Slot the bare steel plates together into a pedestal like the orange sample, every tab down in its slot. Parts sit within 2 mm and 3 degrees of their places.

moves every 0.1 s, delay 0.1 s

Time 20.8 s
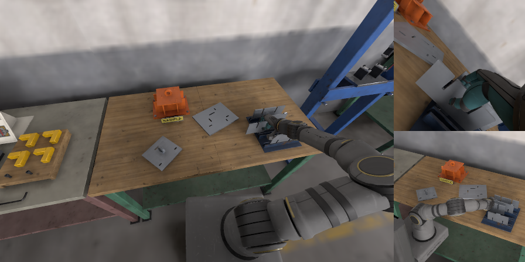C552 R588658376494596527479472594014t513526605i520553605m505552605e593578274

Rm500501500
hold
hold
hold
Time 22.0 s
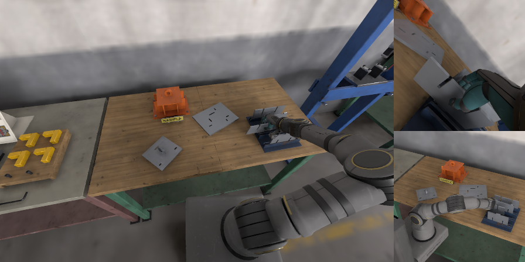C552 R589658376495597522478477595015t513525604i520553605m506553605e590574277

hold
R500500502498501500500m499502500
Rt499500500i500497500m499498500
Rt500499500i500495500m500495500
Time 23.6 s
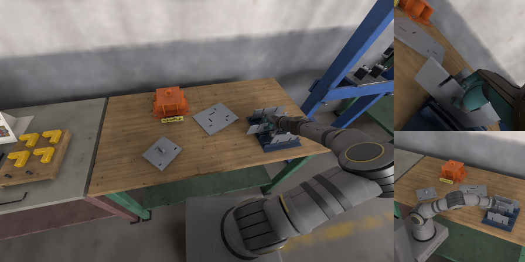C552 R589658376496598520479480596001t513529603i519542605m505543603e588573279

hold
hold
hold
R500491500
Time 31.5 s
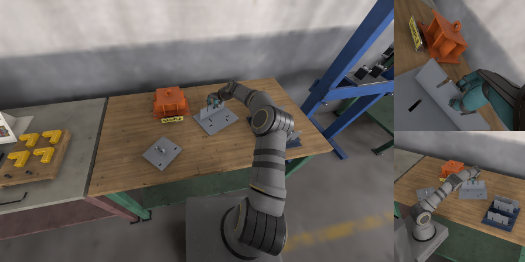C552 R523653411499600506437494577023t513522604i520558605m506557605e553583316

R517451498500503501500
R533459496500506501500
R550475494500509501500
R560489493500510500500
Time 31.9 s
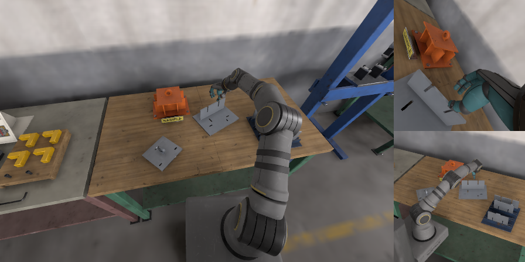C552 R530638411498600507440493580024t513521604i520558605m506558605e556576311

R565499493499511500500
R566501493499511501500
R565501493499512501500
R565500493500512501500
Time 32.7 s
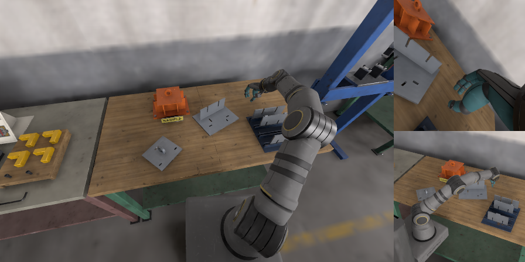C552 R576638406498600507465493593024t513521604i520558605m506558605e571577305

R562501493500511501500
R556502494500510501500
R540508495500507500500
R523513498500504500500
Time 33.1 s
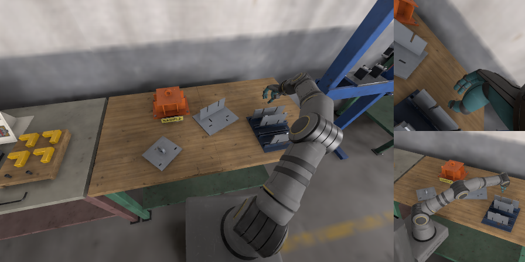C552 R599639403498600507479493597024t513521604i520558605m506558605e576583305

R509511499500502499500
R503505500
hold
R499500500500500500500
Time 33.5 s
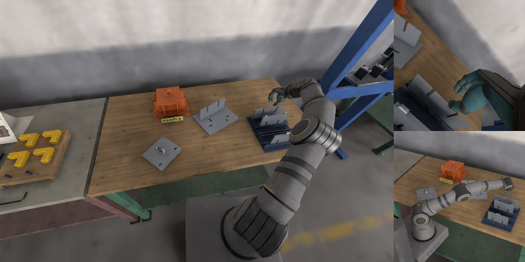C552 R601642403499600507480493598024t513521604i520558605m506558605e577584305

hold
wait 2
R500505500
R500511499501500500500t500502500i500497500m500498500
R500520499t500503500i500498500m500499500
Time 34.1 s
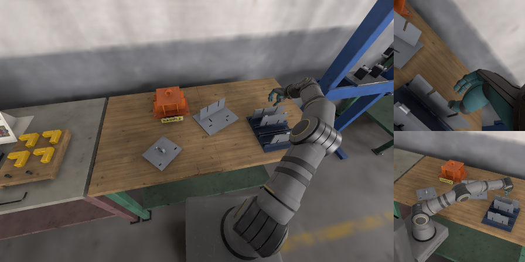C552 R601643403499600507480493598023t513521604i520557605m506557605e577584305

R500526499t501509498i499496499m500496499
R500529500501500501500t500501500i500499500m500499500
R500529500t500506499i500496499m500497499
R500524500t499497501i500500501m500500501
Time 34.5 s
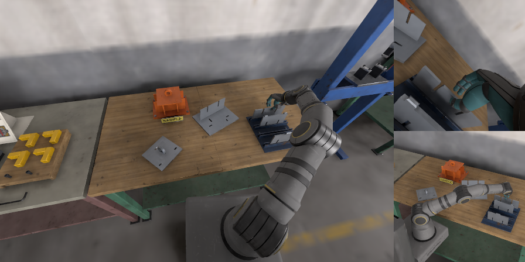C552 R601653403498600508480492598016t513526604i520554605m505555605e579588305

R500518500t500503500i500499500m500498500
R500509500t500497501i500502501m500501501
Ri500501500
Rm500501500
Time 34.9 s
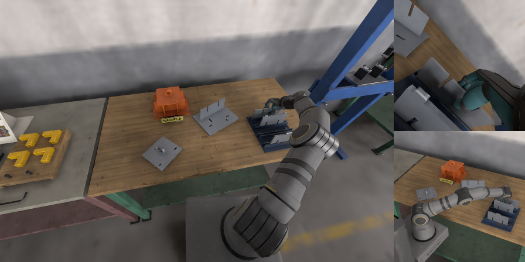C552 R601658403498600508480491598017t513525604i520554605m506555605e580590306

Rt500502500i500496500m500497500
Rt500505500i500495500m500495500
Ri500495500m500495500
Rt500504500i500494500m500495500
R500500500t500504500i500494500m500495500
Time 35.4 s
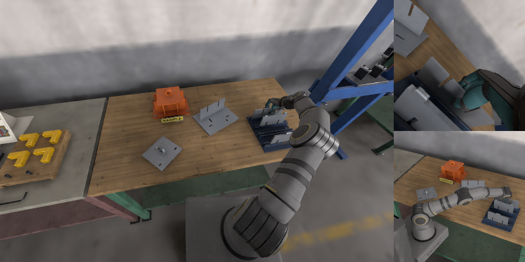C552 R601658403498600508480491598007t513529604i520549606m506549605e580590306

Rt500504500i500494500m500495500
Rt500499500i500497500m500494500
Rt500504499i499496499m500498499
Rt501512495i498494497m499496497
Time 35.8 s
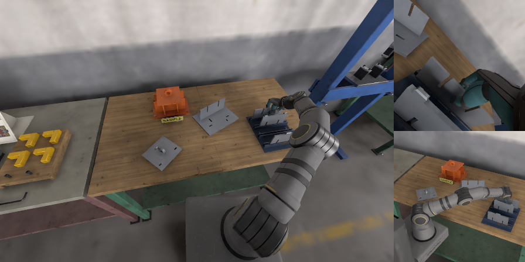C552 R601658403498600508480491598004t513529605i520545606m506545606e580590306

Rt502520492i498492496m499494496
Rt502521492i498491496m499493496
Rt502519493i498490496
Ri497490496m499492496
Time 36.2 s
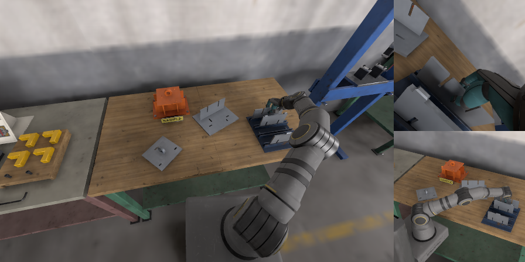C552 R601658403498600508480491598001t513532604i520545606m505545605e580590306

hold
hold
R500491500
R500481500
R500466500
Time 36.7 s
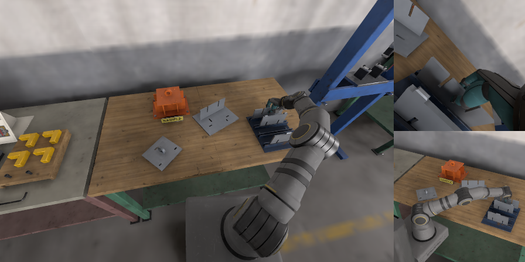C552 R601656402498600508480492598001t513532604i520545606m504546605e580589305

R499454500
R500444500
R500442500
R500451499
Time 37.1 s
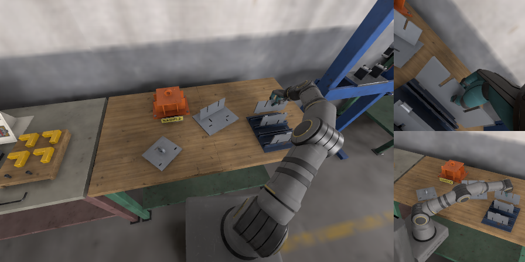C552 R601639403498600508480492598001t513532604i520545606m504546605e577583304

R499465499
R499481499
R500490500
hold
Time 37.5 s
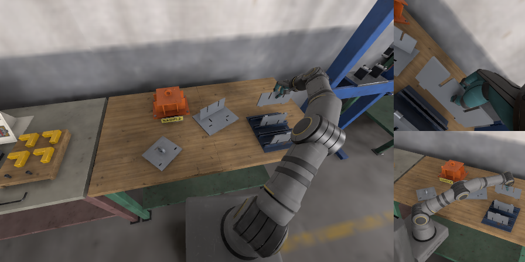C552 R601630403498600508480492598001t513532604i520545606m504546605e576581304

hold
hold
R492498498500498499500
R482498498500497499500
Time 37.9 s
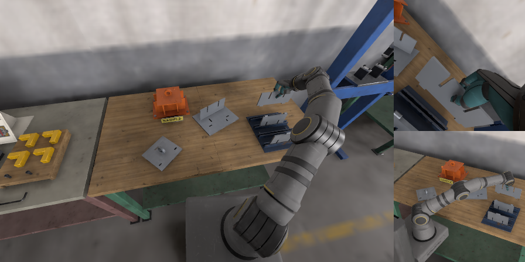C552 R600630402498600508479492597001t513532604i520545606m504545605e575581303

R466497496500494500500
R454497495501492500500
R444497494501490500500t501518492i498489495
R440498494501489500500
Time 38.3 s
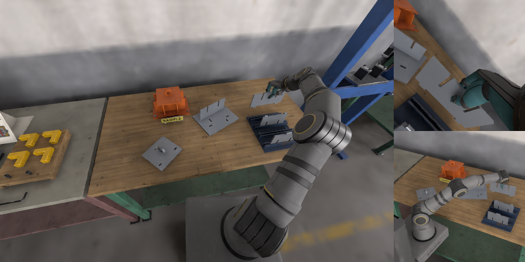C552 R586630401498600509471491595001t513532604i520545606m504545605e572573300

R438498494500489500500
R437498494500488500500
R437497494500488500500
R437497494500489500500
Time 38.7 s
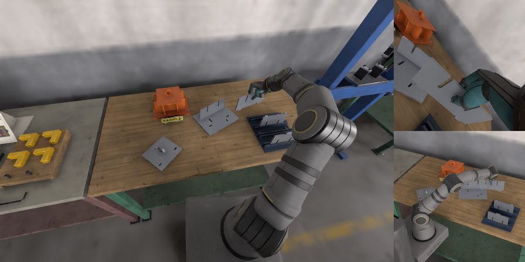C552 R564631399497600509458491590001t512532604i520544605m504546605e567567298

R438497493500489501500
R440500493501489501500
R445508494501490500500
R453518495501491500500
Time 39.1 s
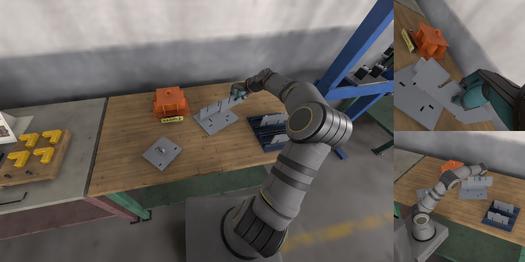C552 R542632397495599509446490584001t512532604i520544605m504546605e562564298

R468529497500494500500
R482536498
R494539499500499500500
R498538499
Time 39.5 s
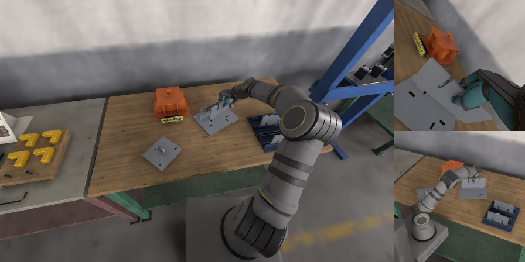C552 R533644396495599509442490581001t512532604i520544605m504546605e562568302

R501531499
R501523499
R501512499
hold
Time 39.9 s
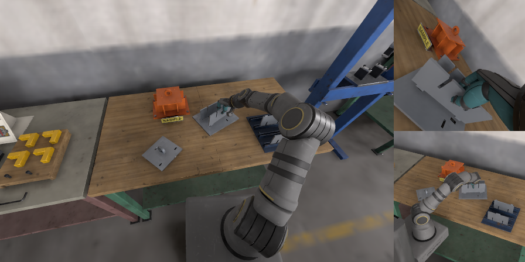C552 R533655396495599509442490581001t512532604i520544605m504546605e565572305

R500498500t503519492i497491496m500491494
hold
hold
R500498499500501500500
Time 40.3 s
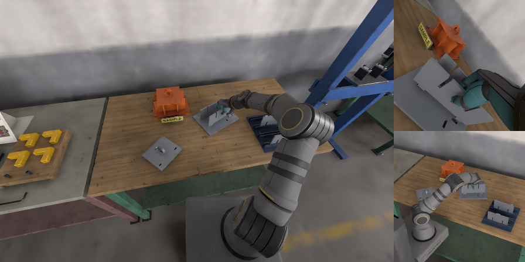C552 R533655396495599509442490581001t512532604i519545605m504545605e565573305

R500498499500503500500
R499498499500504499500
R500498500500504499500
R500498500500504499500
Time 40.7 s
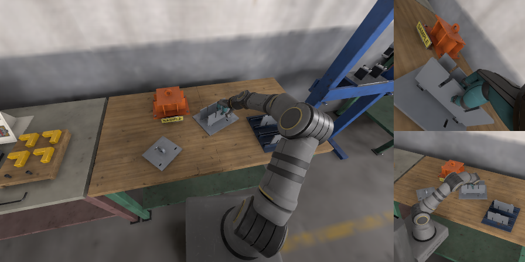C552 R533655396496600509445490583001t512532604i519545605m504545605e563572305

R500498500500504499500
R499499499500504499500
R499499499500504499500m501492496
R500501499
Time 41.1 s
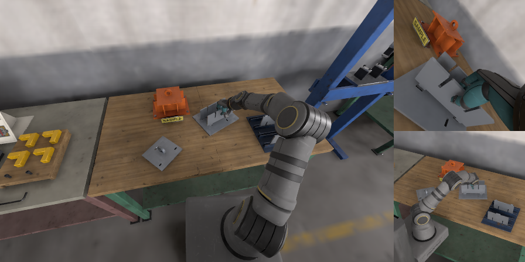C552 R533656396498600509449491585001t512532604i519545605m504545605e561570305

R500504499
R501507499
R500507499
R500507499
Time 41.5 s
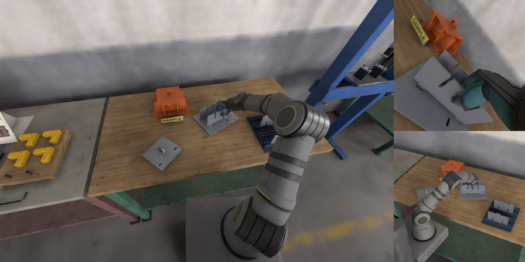C552 R533657397498599510450491586001t511532604i519545605m506545605e561571306

hold
hold
R499499499
R500495499
R500492499499499499500
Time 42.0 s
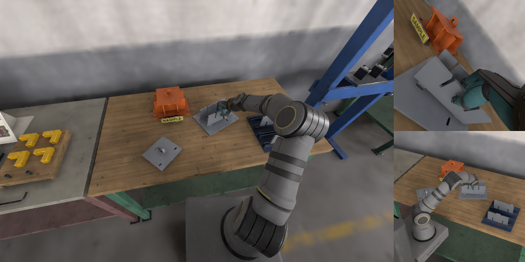C552 R533657397498600510450491586001t511532604i519545605m506545605e561571306

R500490499499498498500
R500490500499498497500
R500493500499498497500
hold
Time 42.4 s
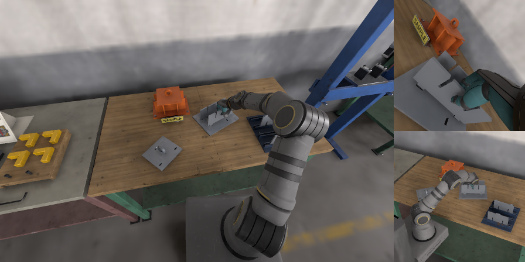C552 R533655396501600508448493585001t512532604i519545605m506546605e559570305

R500498499500499499500t504519492
hold
hold
R500497500
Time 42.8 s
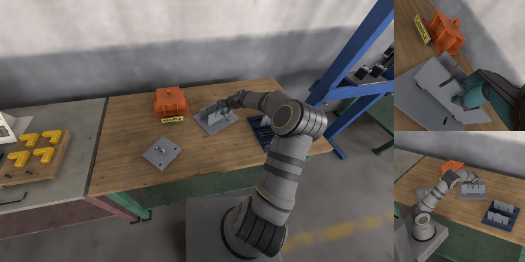C552 R533655396502600508447494585001t512532604i519545605m506545605e559570305

hold
R499498499
R499500498
R499503498
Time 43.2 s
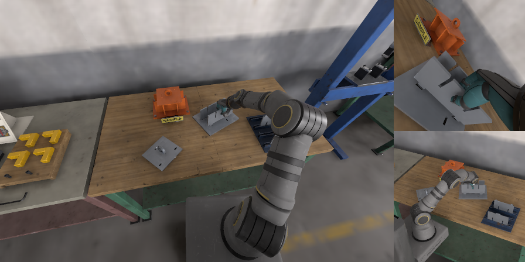C552 R533655396502600508447494585001t512532604i519545605m506545605e559570305

R500506499
R500507499
R501507500
hold
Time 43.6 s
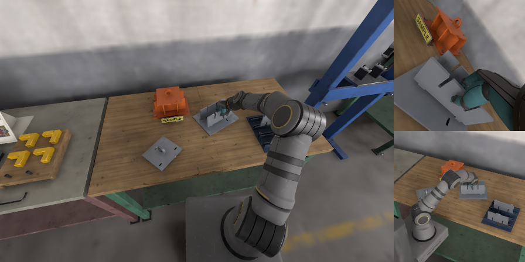C552 R533657396502600508447494584001t512532604i519545605m506545605e560571306

hold
hold
R502499500
R501494500
R501491500500500501500
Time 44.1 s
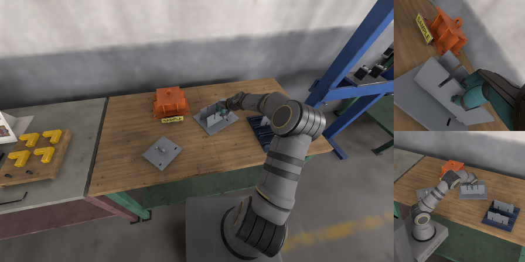C552 R533657396502600508447494584001t513532604i519545605m506546605e559570306

R502489501500499503500
R502491500500499504500
R503494500499499505500
hold
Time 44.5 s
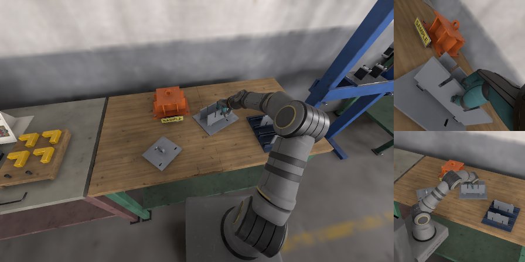C552 R533655396497600508446492584001t513532604i519545605m506546605e562571305

hold
R500497500
hold
hold
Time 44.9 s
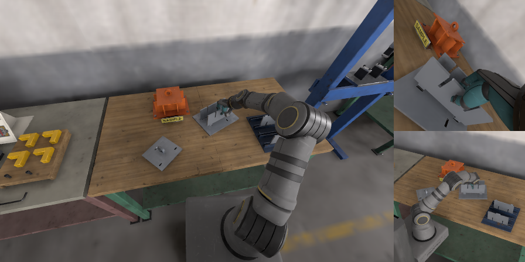C552 R533655396496600507446492584001t513532604i519545605m506546605e562571305

R500498499501500499500t504519492i499491496m498491495
R500499499
R500500499502499498500
R500500499502499498500
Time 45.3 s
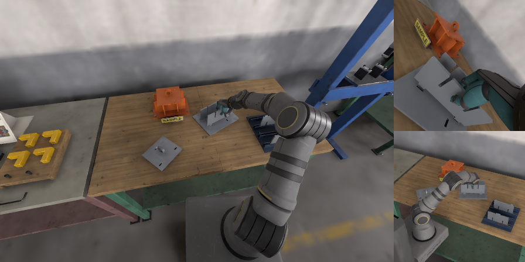C552 R533655396497600508446491584001t513532604i520545605m505545605e562571305

R500502499
R500505499500500499500
R501507500
R501508500
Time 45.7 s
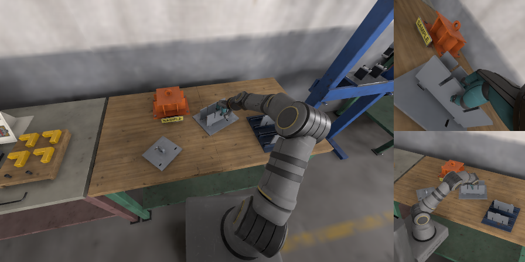C552 R533657397499600510445491583001t514532604i520545605m505545604e562572306

hold
hold
hold
R501502499
R501497499t502518493m500492497
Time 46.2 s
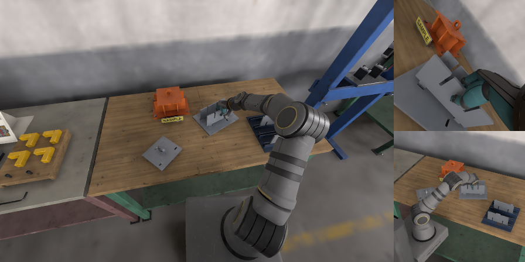C552 R533657397499600510445491583000t514532604i520545605m505545604e562572306

R501494500500498500500
R501493500500497500500
R501493501500496500500
R501494500500496500500
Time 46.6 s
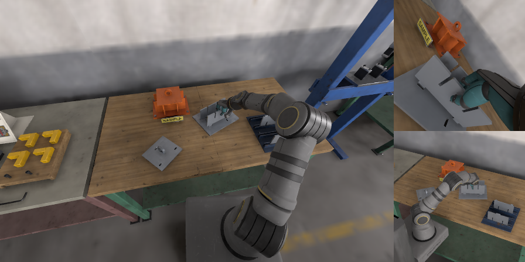C552 R533655396499600509443492582001t514532604i520545605m505545606e563571305

hold
Rt501519492m499492495
hold
hold
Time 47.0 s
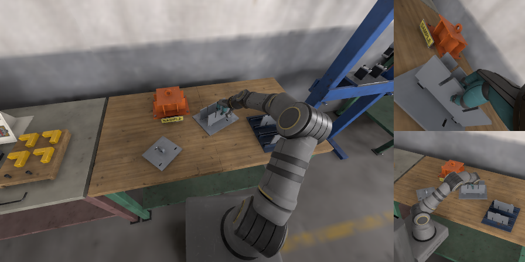C552 R533655396498600509441491580001t514532604i520545605m505545605e563572305

R500498499501500499500
R500498499502500497500
R500498499502500496500
R500499500502500496500
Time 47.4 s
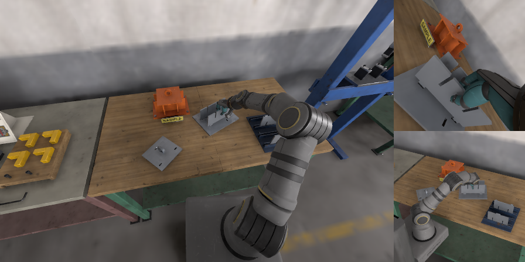C552 R533655396502599511441492580001t513532604i520545605m505545605e563571305

R501502499
R501505499
R500507499
R500507500
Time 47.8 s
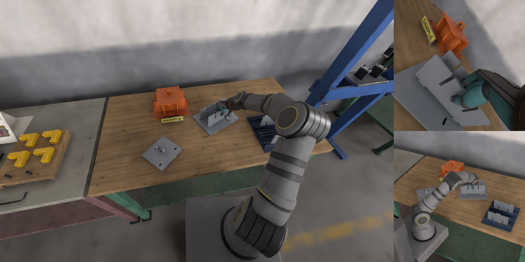C552 R533657396503599512441492580001t514532604i520545605m505545605e562572306

hold
hold
hold
R501500500t500510497i499495499m500496498
